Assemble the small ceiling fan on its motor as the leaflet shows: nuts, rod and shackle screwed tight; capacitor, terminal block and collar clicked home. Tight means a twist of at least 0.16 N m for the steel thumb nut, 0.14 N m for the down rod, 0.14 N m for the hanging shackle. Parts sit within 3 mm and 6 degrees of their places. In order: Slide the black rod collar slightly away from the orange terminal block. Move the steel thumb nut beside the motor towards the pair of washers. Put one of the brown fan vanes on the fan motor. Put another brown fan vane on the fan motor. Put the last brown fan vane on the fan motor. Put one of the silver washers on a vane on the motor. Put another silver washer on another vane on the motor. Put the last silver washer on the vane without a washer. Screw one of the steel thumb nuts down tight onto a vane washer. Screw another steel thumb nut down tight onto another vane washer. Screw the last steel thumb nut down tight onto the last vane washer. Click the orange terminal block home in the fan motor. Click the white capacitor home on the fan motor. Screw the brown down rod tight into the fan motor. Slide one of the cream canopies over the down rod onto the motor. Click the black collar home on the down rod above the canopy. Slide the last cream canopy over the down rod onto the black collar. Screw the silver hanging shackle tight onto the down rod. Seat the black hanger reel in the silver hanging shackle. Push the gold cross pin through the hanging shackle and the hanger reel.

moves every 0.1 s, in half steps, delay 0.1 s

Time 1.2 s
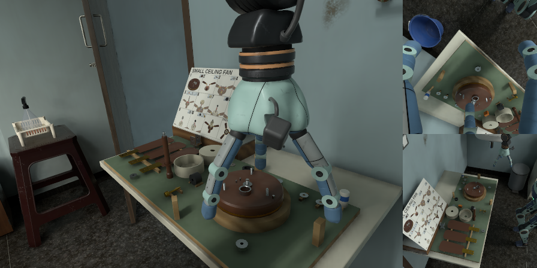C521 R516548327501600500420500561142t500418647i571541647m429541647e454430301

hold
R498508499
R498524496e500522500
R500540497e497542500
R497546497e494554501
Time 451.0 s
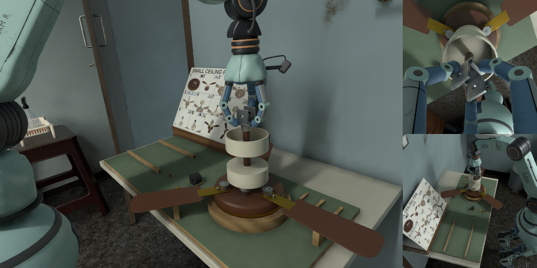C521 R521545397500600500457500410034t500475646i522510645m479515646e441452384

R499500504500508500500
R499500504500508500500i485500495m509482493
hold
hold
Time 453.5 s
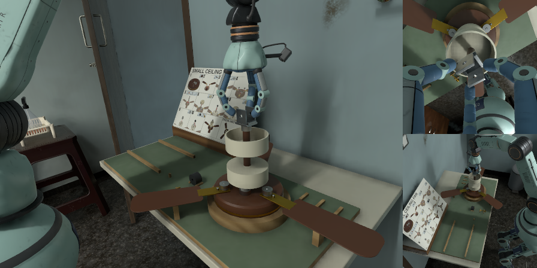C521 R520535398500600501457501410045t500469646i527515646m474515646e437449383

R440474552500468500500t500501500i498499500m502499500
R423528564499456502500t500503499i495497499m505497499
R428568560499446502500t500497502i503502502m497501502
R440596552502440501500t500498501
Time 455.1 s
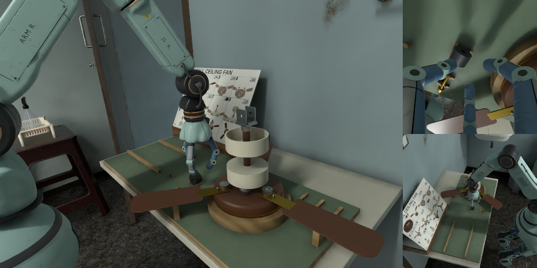C521 R489589424499600500565500424044t500470647i526515647m474515646e441458400

Rt500495500i498499501m502499501
Rt500494501
Rt500494501
Rt500494501i498499501m502499501
Rt500495500
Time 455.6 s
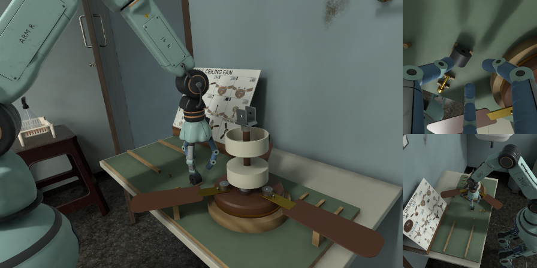C521 R489589424499600500565500424046t500464647i525515648m475514647e441458400

Rt500495500i498499501m502499501
Rt500495500
Rt500495500i498499501m502499501
Rt500495500
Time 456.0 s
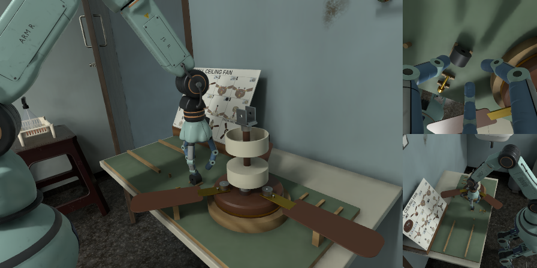C521 R489589424499600500565500424048t500458648i523514649m477513648e441458400

Rt500496499i498499500m502499500
Rt500496499i498499500m502499500
Rt500496499i498499500
R500502500m502499501
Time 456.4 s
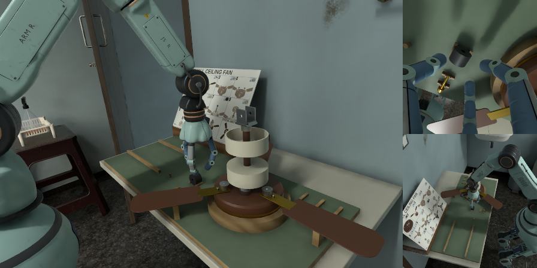C521 R489589424499600500565500424048t500452647i521513649m479512649e441458400

R498518499t500498500i498498500m502499500
R498534499i498498500m502499500
R498540499i497498500m503498500
R500536500i497498500
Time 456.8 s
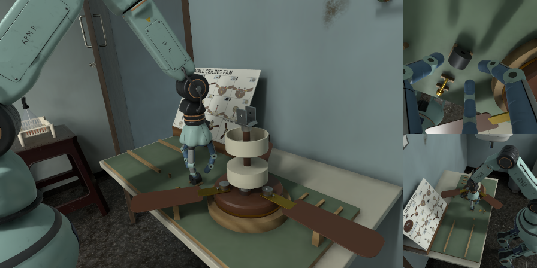C521 R489594424499600500565500424046t500450647i519511649m481511649e444461402

R499532502i497498499m503498499
R499524502i496498499m504498499
R500514500i496498499m504498499
hold
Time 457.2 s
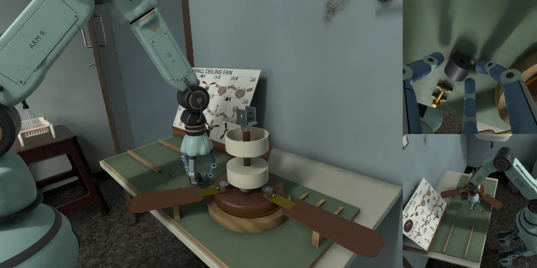C521 R488600424499600500565500424041t500450647i516509649m484509649e447464404

Ri497498499m503498499
Ri496498499m503498499
Rt500507500m503498499
Rt500506500i497498499m503498499
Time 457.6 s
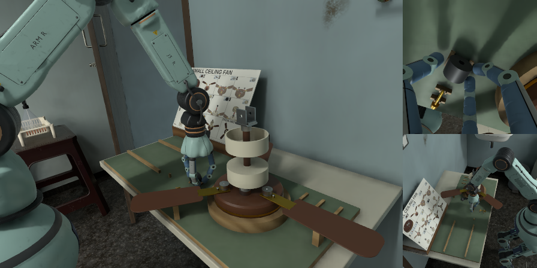C521 R488600424499600500565500424034t500451647i511506648m488507648e447464404

Rt500506500i497499499m503498499
Rt500505500i498499499
Rt500506500
Ri498498499m502499499
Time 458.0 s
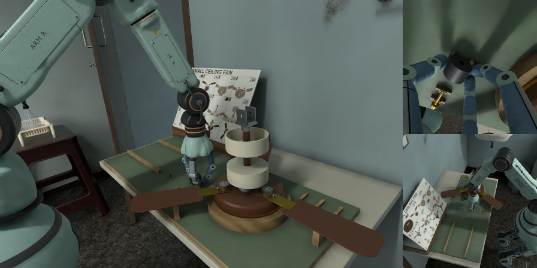C521 R488600424499600500565500424027t500457647i509506647m491506647e447464404

Ri497497499m503498499
hold
Ri498496499m503497499
Ri498495498
Ri499496498m502496498
hold
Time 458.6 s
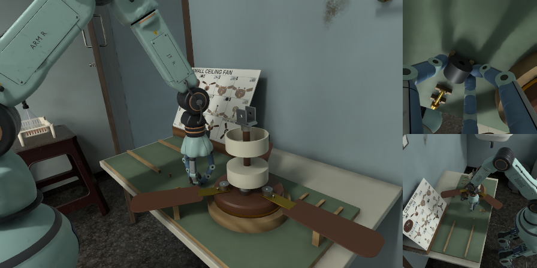C521 R488600424499600500565500424026t500457647i508505647m492505647e447464404

hold
hold
R501470498
R505438494
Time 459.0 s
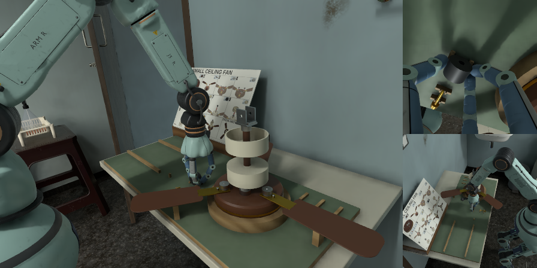C521 R489598424499600500565500424026t500456647i509505646m492505646e446463403

R517412485
R529400477
R538392469
R542390464
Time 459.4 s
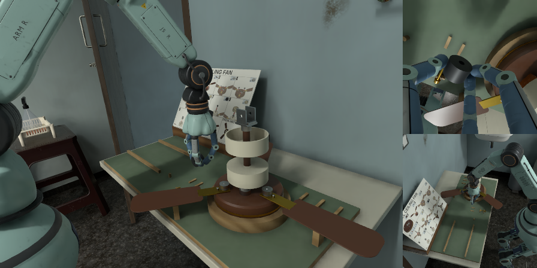C521 R495573418500600500565500424026t500456647i509505646m492505646e437453395

R543390463
R544390464
R546390462
R546390462
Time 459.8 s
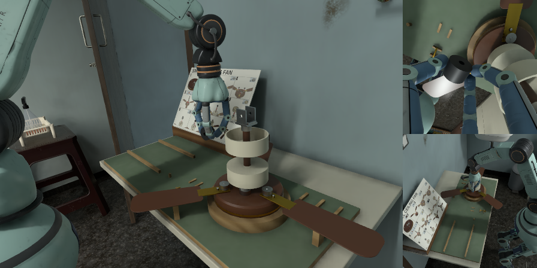C521 R504552411500600500565500424026t500456647i509505646m492505646e431447388

R547392461
R549398458
R559422450
R565454445
